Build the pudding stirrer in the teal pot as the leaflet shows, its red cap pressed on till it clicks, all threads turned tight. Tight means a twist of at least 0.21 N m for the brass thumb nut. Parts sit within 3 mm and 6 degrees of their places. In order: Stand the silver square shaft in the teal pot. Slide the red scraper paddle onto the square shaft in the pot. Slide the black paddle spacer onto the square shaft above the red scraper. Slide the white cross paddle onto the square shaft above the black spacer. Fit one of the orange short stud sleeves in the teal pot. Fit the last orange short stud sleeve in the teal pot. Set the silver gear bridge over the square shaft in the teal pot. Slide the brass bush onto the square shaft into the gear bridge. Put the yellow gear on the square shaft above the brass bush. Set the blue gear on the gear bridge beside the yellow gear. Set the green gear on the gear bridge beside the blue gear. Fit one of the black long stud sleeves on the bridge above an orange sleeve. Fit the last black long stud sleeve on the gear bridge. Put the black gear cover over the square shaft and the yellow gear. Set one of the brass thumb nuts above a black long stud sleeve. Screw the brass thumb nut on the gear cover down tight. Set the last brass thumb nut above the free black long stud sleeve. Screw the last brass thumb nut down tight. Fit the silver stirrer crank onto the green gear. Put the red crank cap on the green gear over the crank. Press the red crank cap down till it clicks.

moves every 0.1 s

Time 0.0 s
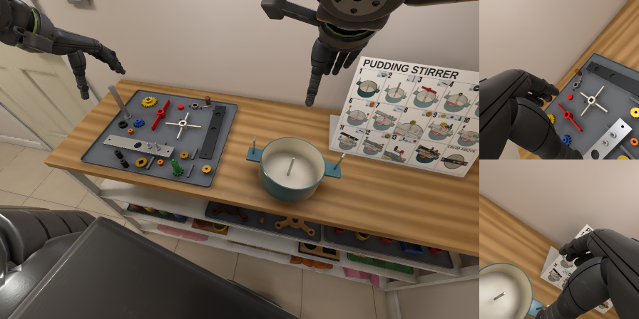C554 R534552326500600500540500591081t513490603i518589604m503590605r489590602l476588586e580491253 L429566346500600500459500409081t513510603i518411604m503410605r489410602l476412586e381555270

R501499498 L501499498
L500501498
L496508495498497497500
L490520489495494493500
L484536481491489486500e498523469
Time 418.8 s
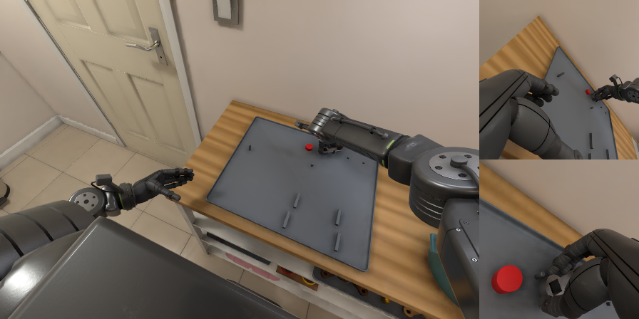C554 R575641362507600494570500572028t512517605i520551606m505564605r492534555l482533550e577566282 L467615311599503488490464407081t513510603i518411604m503410605r489410602l476412586e417606219

Rt501512498i499496498m500495499l501500498
Rt501511498i499494498m500495499r500500497l501500498
Rt501511498i499491498m500494499l501500498
R501498498t501513497i499490497m500494499r500500498l500500498
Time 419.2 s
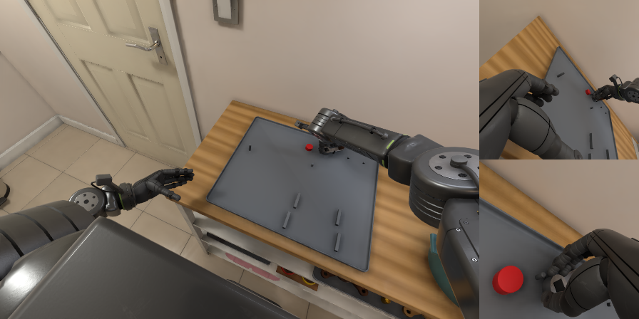C554 R575641362507600494570500572015t513525603i519547604m505559604r492534552l483533547e577566282 L467615311599503488490464407081t513510603i518411604m503410605r489410602l476412586e417606219

R501488498t502514497i499491497m500494499r500500498l500500498
R500475498500499500500t500503499i500499500m500498500r500500498l500500498
R497462494500494500500t500501500i500500501m500498500r500500498
R493455489500489500500t500502500i500498500m500498500r500500498l500501498
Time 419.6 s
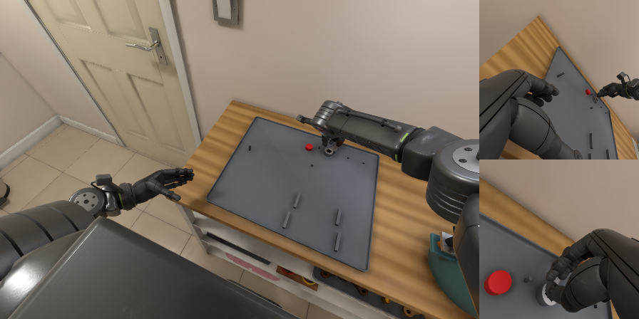C554 R574630361508600494566499576004t514533602i519543604m505555604r492534549l482533545e584558281 L467615311599503488490464407081t513510603i518411604m503410605r489410602l476412586e417606219

R492459484500484500500t499494503i501503502m500501502r500500505l500500505e532464488
R494473487500486500500t499497503i501500502m500498502
R497487492t499499502i501499501m500497501
Rt500504500i500497500m500494500
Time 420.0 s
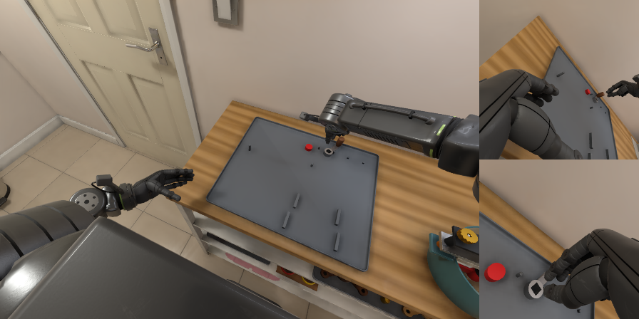C554 R572624358509600496556499583006t513530605i520543605m505553606r492534555l482533550e589552279 L467615312599503488490464407081t513510603i518411604m503410605r489410602l476412586e417607220

Rt500506500m500494500
Rt500505500m500494500
R501500499500498500500t500495500i500508500m500501500
R503503499500491498500t500488500i501513500m500508500
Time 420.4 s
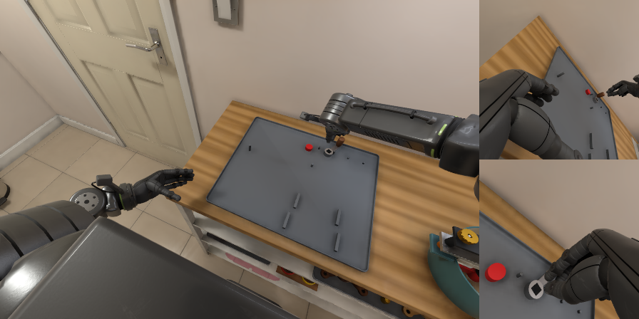C554 R572624358509600495555499584004t513531605i520546606m505549606r492534555l482533550e589552278 L467615311599503488490464407081t513510603i518411604m503410605r489410602l476412586e417607219

R506507499499484497500t500484500i501518500m500514500
R508509500499479497500t500483500i500515500m500516500
R508510500498478497500i499512500
R508510500499478497500
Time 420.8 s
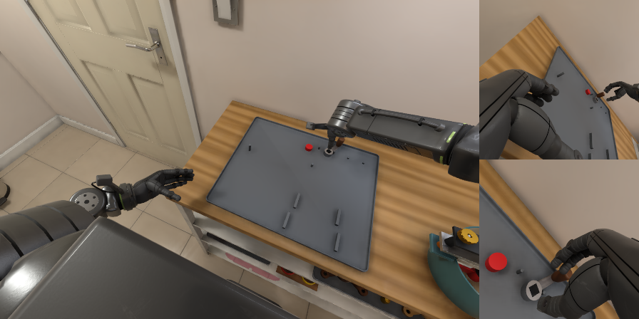C554 R575627359514599496533499594040t513513605i520565606m505566606r492534555l482533550e593553276 L467615311599503488490464407081t513510603i518411604m503410605r489410602l476412586e417607219

R508509500499478497500
R508509500499478497500e507500495
R508508500499480497500e505501497
R505505500499486498500
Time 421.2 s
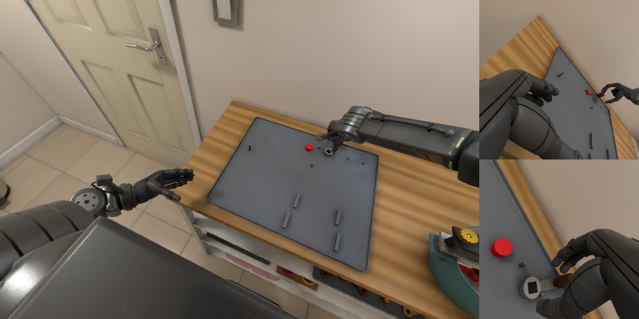C554 R577631359518598499508500600043t512512605i520566606m505567606r492534555l482533550e595554275 L467615311599503488490464407081t513510603i518411604m503410605r489410602l476412586e417607220

hold
hold
hold
R500506498
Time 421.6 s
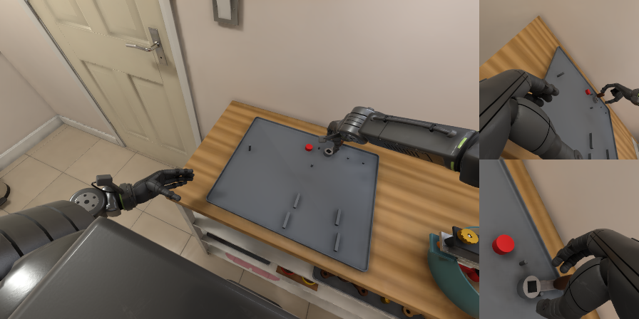C554 R578631359519598499505500600043t512512605i520566606m505567606r492534555l482533550e596554274 L467615311599503488490464407081t513510603i518411604m503410605r489410602l476412586e417607219

R500513498500501499500
R500520498
R500522498
R500520499
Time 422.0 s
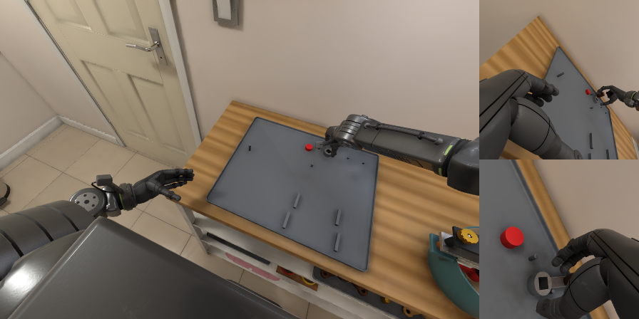C554 R578639359519598498506500600043t512512605i520566606m505567606r492534555l482533550e594559275 L467615311599503488490464407081t513510603i518411604m503410605r489410602l476412586e417607219

R499517499
R500511499
R500507498
hold
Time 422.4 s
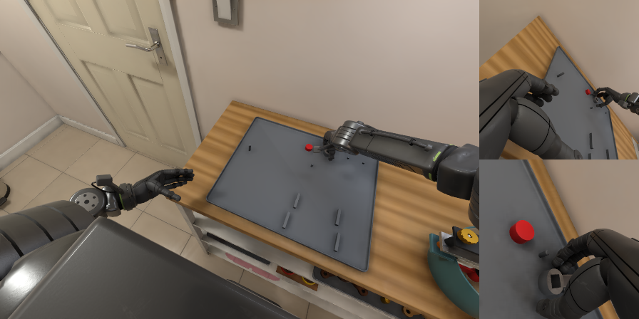C554 R578642359520598499506500600043t512512605i520566606m505567606r492534555l482533550e593561275 L467615311599503488490464407081t513510603i518411604m503410605r489410602l476412586e417607219

hold
hold
Rt500504500i500497500m500497500
Rt500506500i500495500m500494500
Rt500506500i500495500
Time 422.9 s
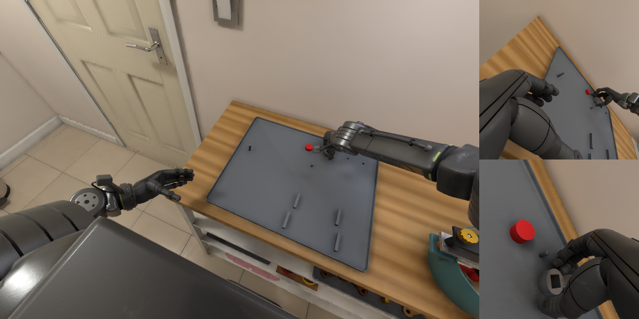C554 R578642359520598499506500600035t513516605i520564606m505563606r492534555l482533550e593562275 L467615312599503488490464407081t513510603i518411604m503410605r489410602l476412586e417607220

Rt500505500i500494500m500494500
Rt500505500i500494500m500499500
Rt500505500i500494500
Rt500500499i500494499
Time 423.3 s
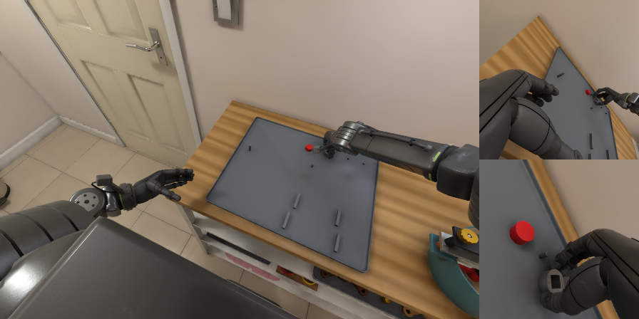C554 R578642359520598499506500600027t513520605i520558606m505561606r492534555l482533550e593562275 L467615312599503488490464407081t513510603i518411604m503410605r489410602l476412586e417607220

hold
Rt501510498i500495499m500495498
Rt502519495i499493498m500491497r500500498l500500498
hold
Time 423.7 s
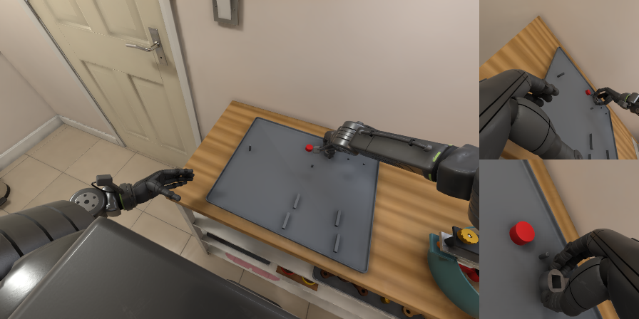C554 R578642359520598499506500600022t513523604i520557605m506559605r492534554l482533548e593562275 L467615312599503488490464407081t513510603i518411604m503410605r489410602l476412586e417607220

Rt501516496i499492498r500500497l501500498
Rt501514496l501500498
Rr500500498
Ri499491497r500500498l500500498
hold
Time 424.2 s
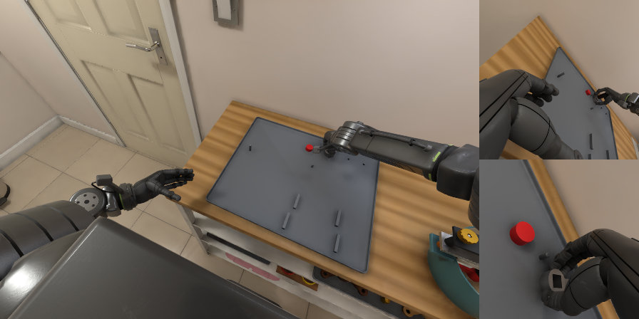C554 R578642359520598499506500600022t513523604i520556605m506559605r492534551l483533546e593562275 L467615312599503488490464407081t513510603i518411604m503410605r489410602l476412586e417607220

R500498499r500500498l500500498
R500488499
R499475498500499500500e506481499
R496461494500494500500r500501498l500501499
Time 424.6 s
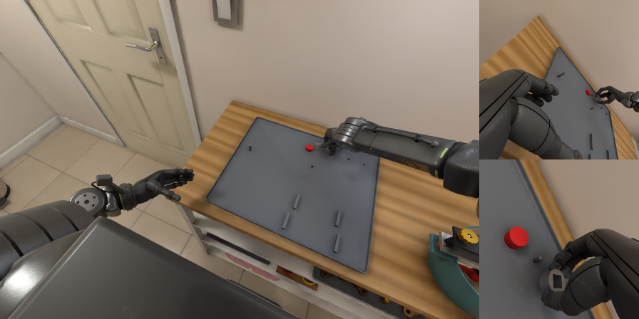C554 R577635359520598499504500600022t513523604i520556605m506558605r492534549l482533544e595556274 L467615311599503488490464407081t513510603i518411604m503410605r489410602l476412586e417607219

R492453488500489500500
R489454483500484500500t502515496i499491498m499493498l500501499
R487458480500480500500t502517495i498489497m499492497r499501499
R487464479500477500500t502519494i498488497m499491497l500501499e518471484
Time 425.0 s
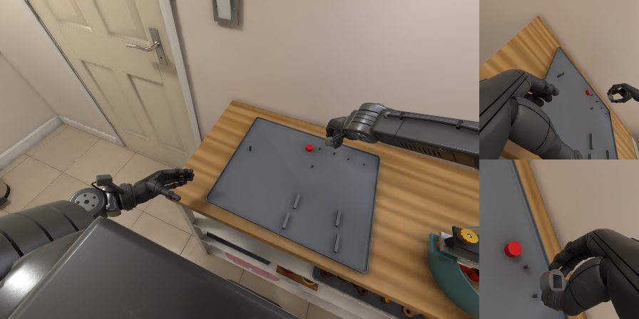C554 R574622354520598503486500599022t513523604i520556605m505558605r492535547l482534543e601548271 L467615311599503488490464407081t513510603i518411604m503410605r489410602l476412586e417607220

R486467480500476501500t502520493
R487469481500476501500i499488496r500501500
R487470481499476501500
R488471482500476500500
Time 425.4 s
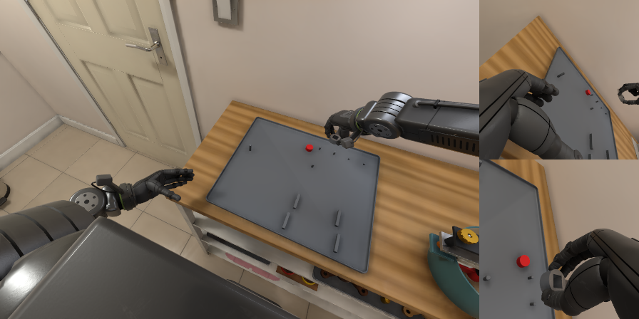C554 R569612348518598508459500591021t513524604i520556605m505558605r492536547l482535543e606539265 L467615312599503488490464407081t513510603i518411604m503410605r489410602l476412586e417607220

R488472482500476500500
R489472483500476500500
R489473483500476500500
R489474483500476500500
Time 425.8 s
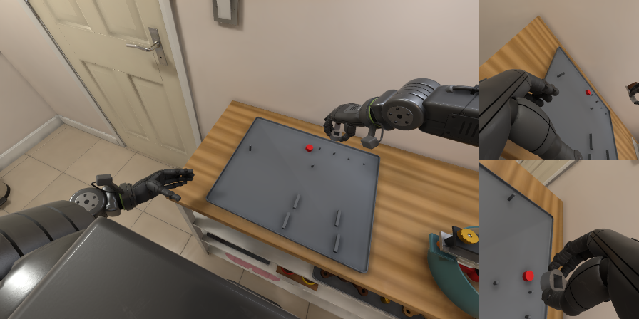C554 R565602342515598513435500576021t513524604i521556605m505558605r492536547l482535543e610535260 L467615312599503488490464407081t513510603i518411604m503410605r489410602l476412586e417607220

R489476483500476501500
R489478484499476501500
R489480484499476501500
R489483485500476500500e504506496
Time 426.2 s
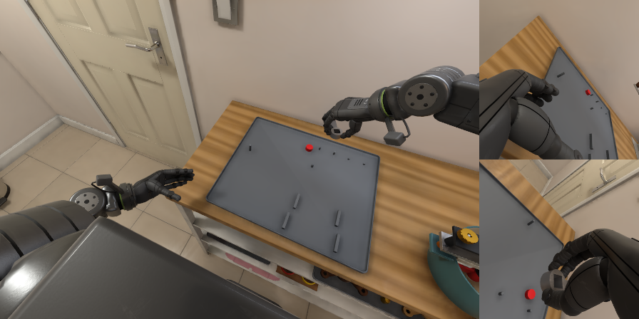C554 R562595337511598516416500555021t513524604i521556605m505558605r492536547l482535543e613537256 L467615312599503488490464407081t513510603i518411604m503410605r489410602l476412586e417607220

R490487485500476500500e503508498
R490490485500476500500e502508499
R490493485499477501500e501510501
R490496485500477501500e500510502
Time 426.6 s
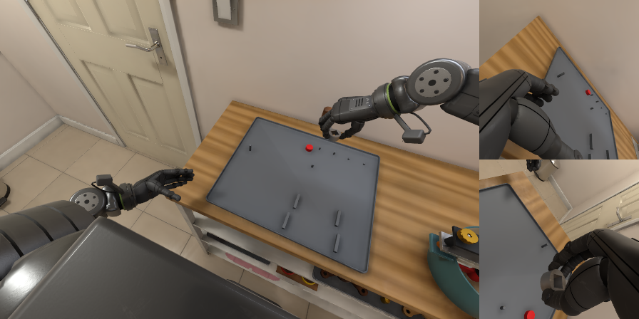C554 R558592332506598518404500529021t513524604i521556605m505558605r492536547l482535543e614540256 L467615312599503488490464407081t513510603i518411604m503410605r489410602l476412586e417607220

R490498485500477500500e498510505
R491500485500476500500t502516495i498489497m501492497e497510506
R491499486500476500500t502512497i498491498m501494498e496509507
R491500486499476500500e496508506
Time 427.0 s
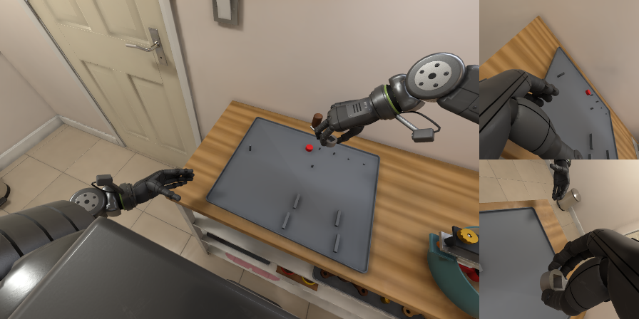C554 R555592328500598520400500501021t513523604i521556605m505558605r492536547l482535543e614543257 L467615312599503488490464407081t513510603i518411604m503410605r489410602l476412586e417607220

R490499486500477500500e494507509
R490500486500477500500t502514496e494504508
R490499486500477500500
R491499486499477500500
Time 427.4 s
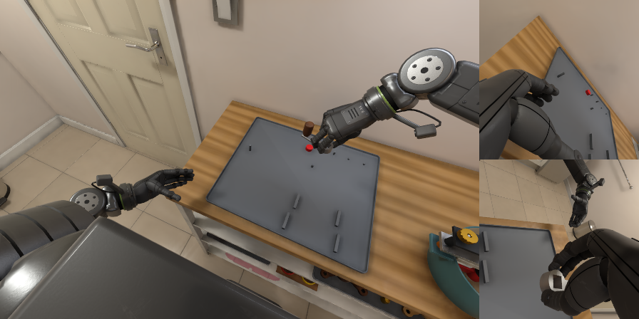C554 R551592323495598519404500473021t513523604i520556605m506558605r492536547l482535543e612545260 L467615312599503488490464407081t513510603i518411604m503410605r489410602l476412586e417607220

R491499487499478500500
R494500491500484500500
R497500495
hold
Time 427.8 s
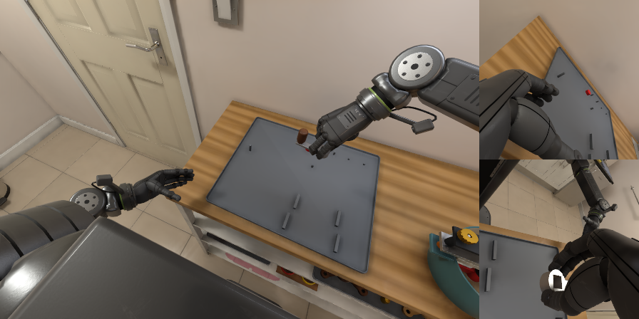C554 R549592321492598517410500456021t513523604i520556605m506558605r492536547l482535543e610546262 L467615312599503488490464407081t513510603i518411604m503410605r489410602l476412586e417607220

hold
hold
B500496500
B499488500
B498479500
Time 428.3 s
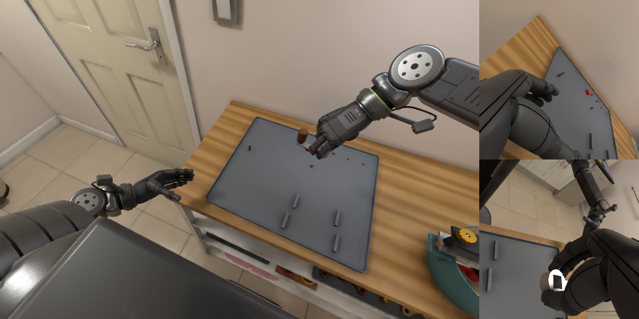C554 R550592320492598517410500457021t513523604i520556605m506558605r492536547l482535543e611546262 L467615311599503488490464407081t513510603i518411604m503410605r489410602l476412586e418607219

R504499496500500501500 B497471499
B496463499
B496455499
B495449499
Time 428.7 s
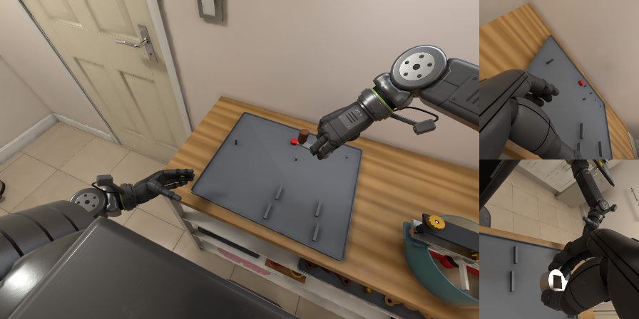C554 R550592320492598517410500457021t513523604i520556605m506558605r492536547l482535543e610546262 L467615311599503488490464407081t513510603i518411604m503410605r489410602l476412586e418607219

B495444499
B494439499
B494434499
B494430498
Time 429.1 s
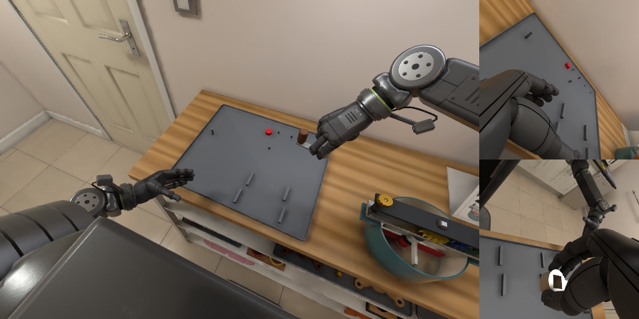C554 R549592320492598517410500457021t513523604i520556605m506558605r492536547l482535543e614546260 L467615311599503488490464407081t513510603i518411604m503410605r489410602l476412586e421607218

B494428498
B493428499
B493428499
Rt503514496 B493429498
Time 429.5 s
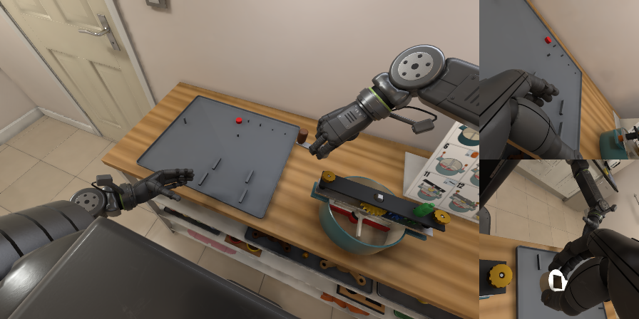C554 R549592320491598517410500457021t513523604i520556605m506558605r492536547l482535543e609546262 L467615312599503488490464407081t513510603i518411604m503410605r489410602l476412586e417607220

B494431498
B494434499
B494438499
B495444499
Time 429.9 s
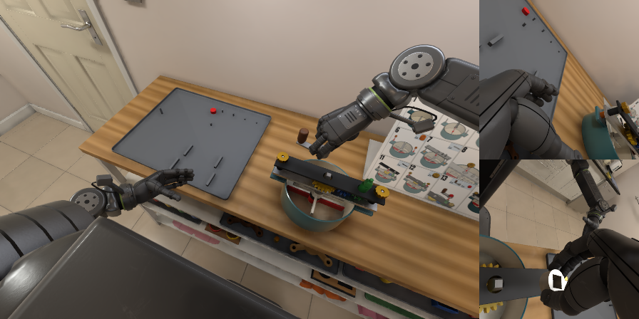C554 R549592321491598517410500457021t514523604i520556605m506557605r492536547l482535543e609546262 L466615312599503488490464407081t513510603i518411604m503410605r489410602l476412586e416607220

B496450499
B496456499
B496463499
B497471499
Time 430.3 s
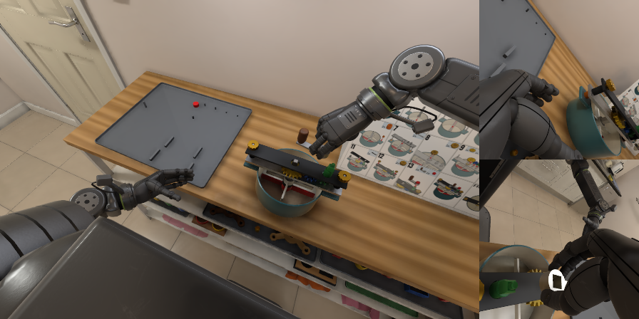C554 R549592321491598517410499457021t514523604i520556605m506557605r492536547l482535543e609546262 L466615312599503488490464407081t513510603i518411604m503410605r489410602l476412586e416607220

B498480500
B499489500
hold
hold
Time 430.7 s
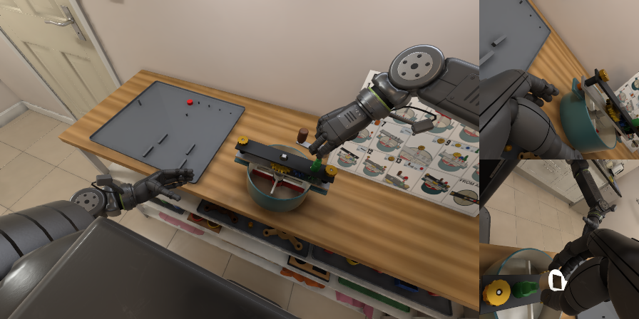C554 R549592321491598517410500457021t514523604i520556605m506557605r492536547l482535543e609546263 L466615312599503488490464407081t513510603i518411604m503410605r489410602l476412586e416607220

hold
Ri498490497
hold
hold
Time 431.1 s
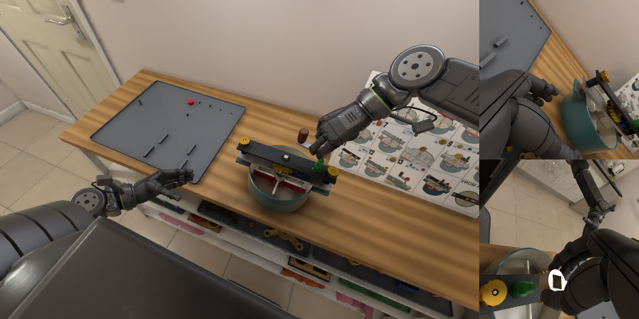C554 R549592320491598517410500457021t514523604i520556605m506557605r492536547l482535543e610546262 L467615312599503488490464407081t513510603i518411604m503410605r489410602l476412586e417607220

hold
hold
R501501499500493500500e496496504
R503504498500487500500e493494507
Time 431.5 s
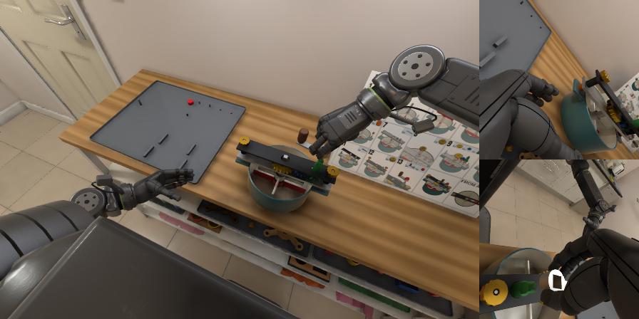C554 R549592320491598517411500455021t514523604i520556605m505557605r492536547l482535543e609546262 L467615312599503488490464407081t513510603i518411604m503410605r489410602l476412586e417607220

R504508498500485500500e492495508
R503511498500487500500e493499507
R502508498500492500500e496500504
R501504498
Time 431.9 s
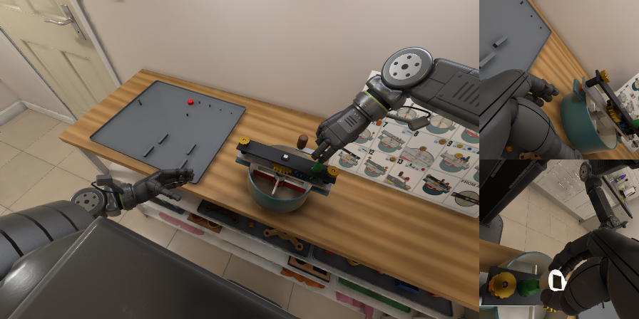C554 R550595320488598515419499441021t514523604i520556605m505557605r492536547l482535543e607545265 L467615312599503488490464407081t513510603i518411604m503410605r489410602l476412586e417606220

hold
hold
Rt501514497m500495498
hold
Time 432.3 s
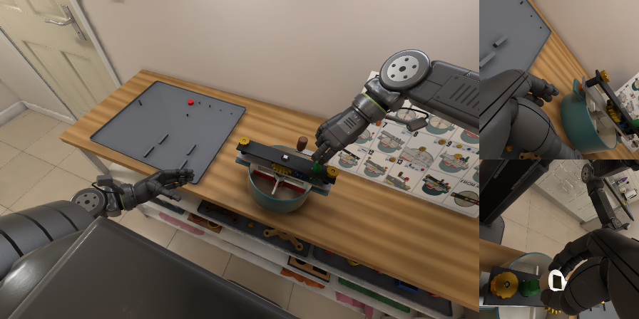C554 R551596320488598515419499441021t513523604i520556605m505557605r492536547l482535543e607545265 L467615312599503488490464407081t513510603i518411604m503410605r489410602l476412586e417607220

R500501499500499500500
R500502499e498498502
R500506499e497496503
R500509499e497496503
